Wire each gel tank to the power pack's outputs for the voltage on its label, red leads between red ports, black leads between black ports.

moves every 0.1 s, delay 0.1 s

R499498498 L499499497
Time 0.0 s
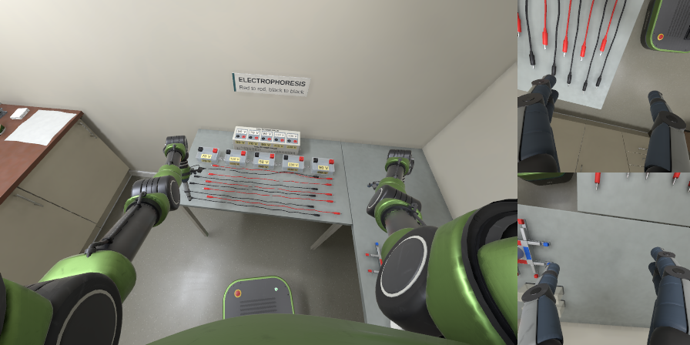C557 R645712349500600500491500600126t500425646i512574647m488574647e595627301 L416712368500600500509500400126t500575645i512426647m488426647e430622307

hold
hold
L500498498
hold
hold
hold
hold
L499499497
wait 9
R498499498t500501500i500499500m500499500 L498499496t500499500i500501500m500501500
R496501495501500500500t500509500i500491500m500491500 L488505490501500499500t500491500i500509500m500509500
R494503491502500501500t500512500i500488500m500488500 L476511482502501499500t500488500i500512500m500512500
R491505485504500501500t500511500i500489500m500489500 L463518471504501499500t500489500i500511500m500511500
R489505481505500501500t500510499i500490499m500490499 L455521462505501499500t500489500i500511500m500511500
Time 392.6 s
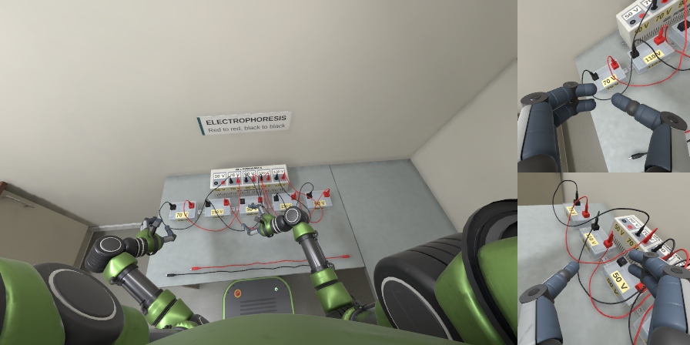C557 R492708325430550551539467586068t500456645i512542646m488542645e559655230 L408689310496568573583543465018t500518630i512483631m488483631e463654223

R564520483496497484500t500504493i500497494m500497494 L512529491489513507500
R564520483496497484500t500503493 L512528491489513507500
R564520482495497484500t500501493i500498493m500498493 L512528489489513508500
R564519482495497484500t500503493i500497493m500497493 L512528489489513507500
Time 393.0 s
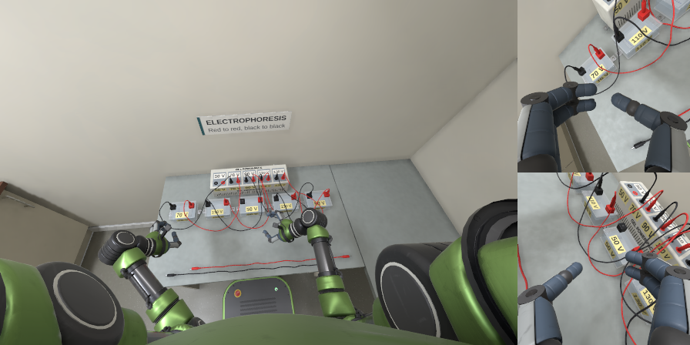C557 R514715319438564545529465589058t500461640i512537640m488537640e555654225 L412700307500576564573544448018t500518630i512483631m488483631e461654222

R564518482495497483500t500504493i500496493m500496493 L512528488489514507500
R564517482495497483500t500505493i500496494m500496494 L512527488489514507500
R564516482495497482500t500505495i500496496m500496496 L512526486489514507500
R565515481495497483500t500501500i500499500m500499500 L512525486489514507500
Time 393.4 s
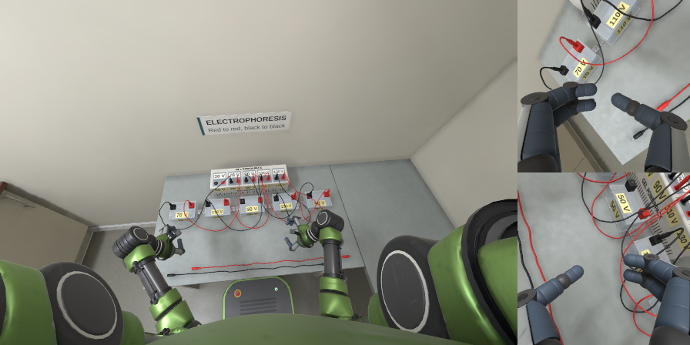C557 R536722312449577539520466592050t500465632i512533632m488533632e550653225 L416709303503584554560542431018t500518630i512483631m488483631e460654220

R565514481495497483500t500503499i500497499m500497499 L512525485489514507500
R565513480494497483500t500504499i500495500m500495500 L511525485488514507500
R565513480494497482500t500504498i500496499 L511525484488514507500
R566512480494497482500t500506499i500495500m500495500 L511524483488514506500
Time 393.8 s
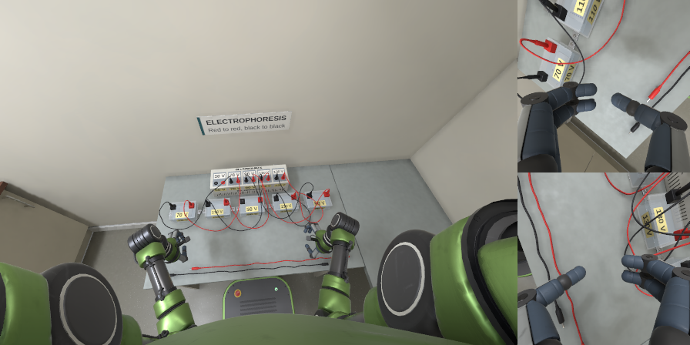C557 R558727305463587533510469595044t500469630i512530631m488530631e546654227 L420718298504591542544536418018t500518630i512483631m488483631e458653218

R566512481493497483500t500505500i500495500m500495500 L512523482489514506500
R566511481493497483500t500505500i500495500m500495500 L512523481489514506500
R566511481493497483500t500505500i500495500m500495500 L513522481489515506500
R565511481493497483500t500505500i500495500m500495500 L512522480488514506500
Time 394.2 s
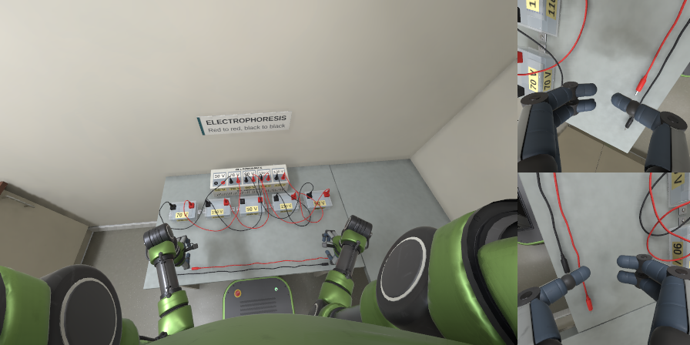C557 R580731298479595525502475597032t500475629i512524631m488524631e545655232 L424727292503596529527527407018t500518630i512483631m488483631e455653216

R557516483491497485500t500505500i500495500m500495500 L511526477488513505500
R546521487489497487500t500501500i500499500m500499500 L509530474487510504500
R529524493489498491500t500503499i500498499m500498499 L506530475489506502500
R515523498491498495500t500502500i500498500m500498500 L504526479491503501500
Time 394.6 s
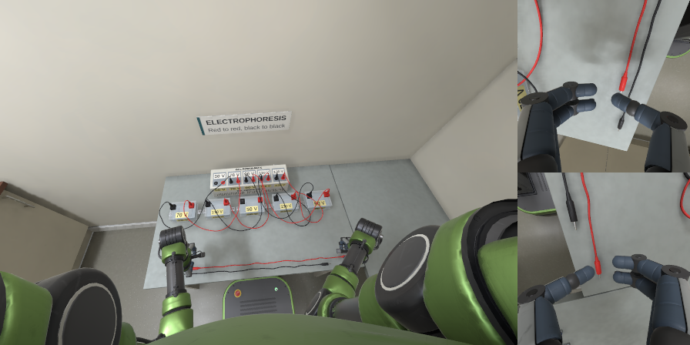C557 R600736292495599514496485599022t500480629i512519631m488519630e547656239 L427736285500599515510515402018t500518630i512483631m488483631e452653216

R505516500t500503499i500498499m500498499 L502517487494501500500
Rt500504498i500496499m500496499
R500502500499500499500t500499500i500500501m500500501
Rt500501500i500499500m500499500
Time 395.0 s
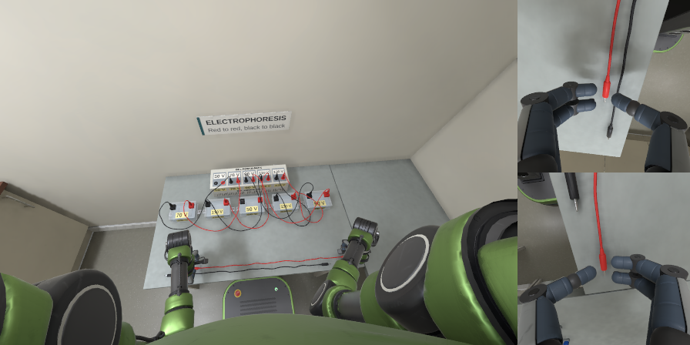C557 R604743291499600506494494600017t500482628i512517630m488517630e551656243 L428743279499600506508506400018t500518630i512483631m488483631e451654216

Rt500499502i500501501m500501501
hold
hold
hold
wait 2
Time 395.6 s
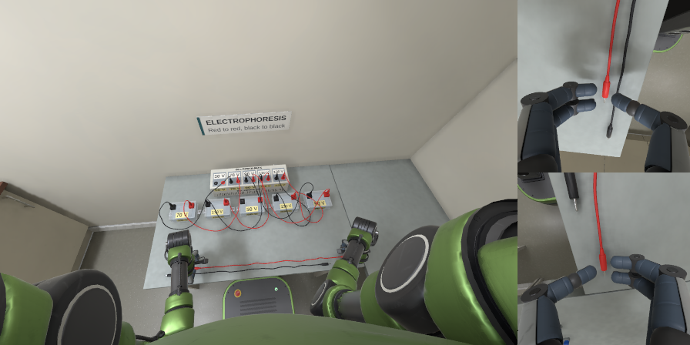C557 R604743291500600506494494600017t500482630i512517631m488517631e551656243 L428743279499600506508506400018t500518630i512483631m488483631e451654217

R499500499 L499500499
L498500499
R498500500
R499500500 L499500500
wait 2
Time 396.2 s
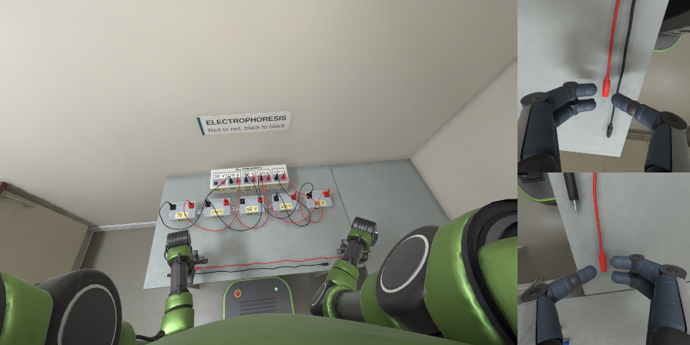C557 R604743291500600506494494600017t500482630i512517631m488517631e551656243 L428743279499600506508506400018t500518630i512483631m488483631e451654217

hold
Rt500502499i500499500m500499500 L500508499499500500500t500498499i500501500m500501500
R500501499t500504498i500497499m500498499 L501516498498500500500t500496498i500502499m500502499
R501509499499500500500t500501500i500499500m500499500 L501521498497500500500t500499499i500501500m500501500
R501518500t500503499i500498499m500498499 L500519499t500497499i500502499m500502499
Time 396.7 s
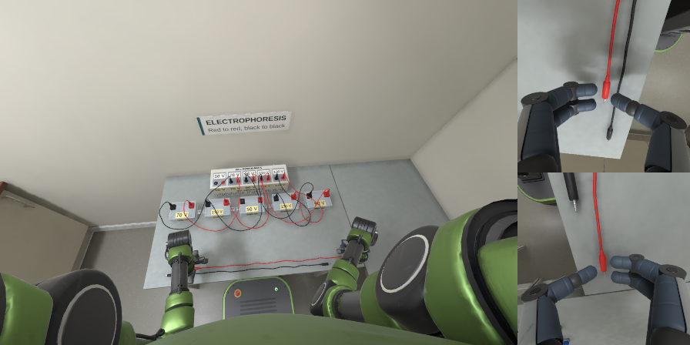C557 R604743291499600506494494600015t500484629i512516631m488516630e551656243 L428745279499600505508505400016t500517629i512484630m488484630e451654218

R501522500498499500500t500499501i500500501m500499500 L500514502t500500501i500501500m500501500
R501522500498499500500 L499510505499500500500t500498499i500502499m500502499
R501519499m500500501 L500507506t500501501i500500501m500500501
R500517499498500500500 L499506506
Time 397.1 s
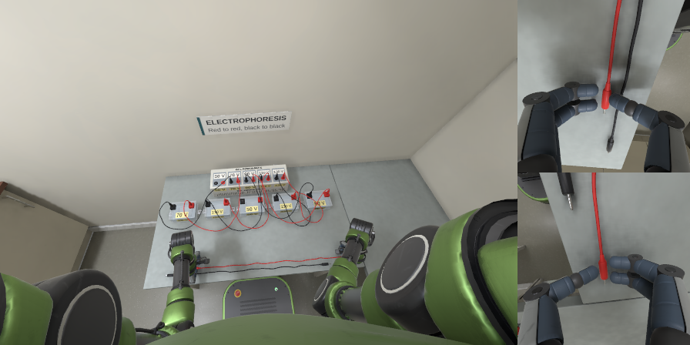C557 R604750291499600504493496600013t500485629i512515631m488515630e554656246 L428751279499600503508503400013t500515629i512485630m488485630e449655222

R500511499 L500508504
L500509501
L500508501
Rt500502502i500495500m500495500 Lt500497502i500505500m500505500
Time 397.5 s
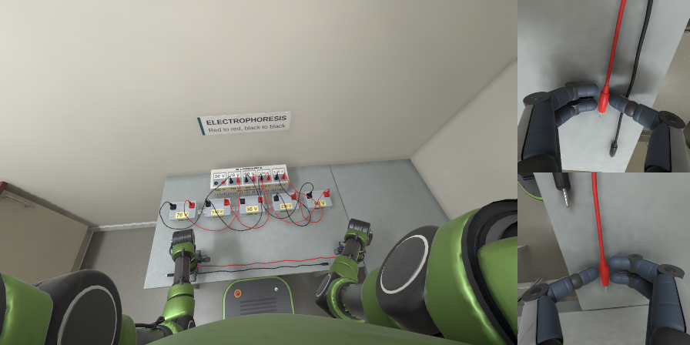C557 R605753292500600502493498600013t500485627i512515630m488515630e556656249 L429753281500600502508502400013t500515628i512485631m488485631e449655226

Lt500498502
hold
Rt500496503i500496501m500501501 Lt500503503i500499501m500499501
Rt500498502i500500501m500499500 Lt500501502i500501500m500501500
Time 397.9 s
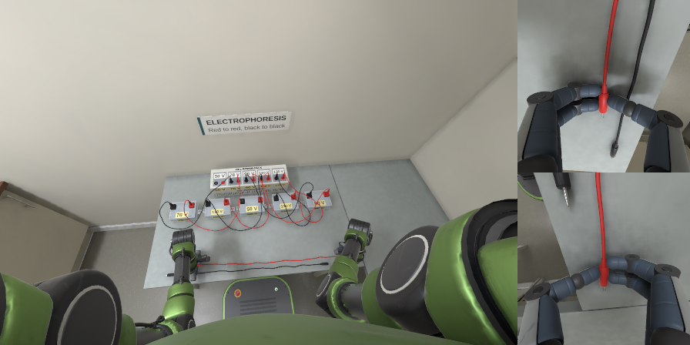C557 R605753292500600502493498600007t500487627i512512630m488512630e556656249 L428753282500600502508502400007t500513627i512488630m488488630e448656226

Rt500501500i500499499m500498499 Lt500499500i500502499m500502499
Rt500502500i500499499 Lt500498500
hold
R499503500i500498500 L500503500
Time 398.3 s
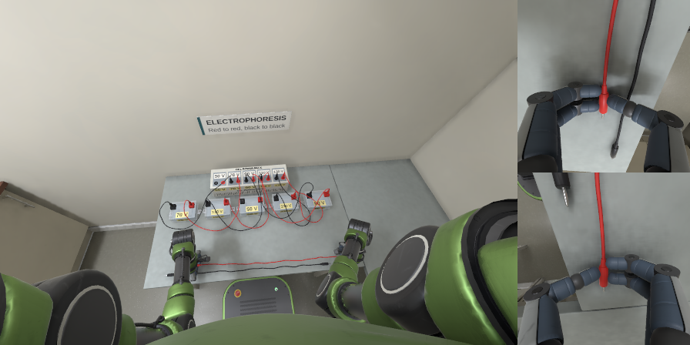C557 R605753292500600502493498600006t500487626i512511629m488511629e556656249 L428753282500600502508502400007t500512626i512489629m488488629e448656226

R499498500 L500498500
R499493500 L500493500
R499488500 L500488500
R499485499t500502500m500497499 L500485499i500503499m500503499
R499485498 L500486498t500497499
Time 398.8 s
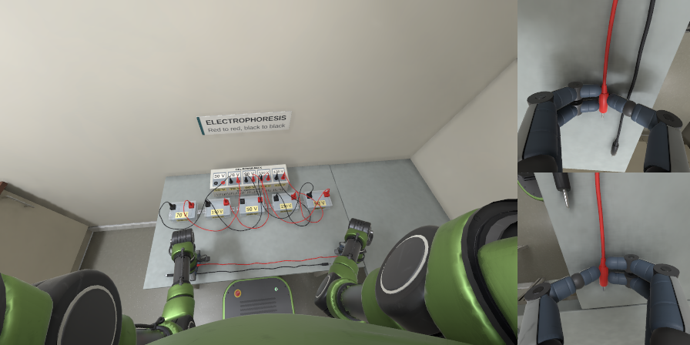C557 R604751291499600502493498600007t500487627i512511630m488512630e555656247 L428751281499600502508502400007t500513627i512489630m488488630e449655224

R499488498t500503499 L500489498t500499500i500501500m500502500
Ri500497499 Li500501500
Rm500497499 Lt500498499
Li500502499m500502499
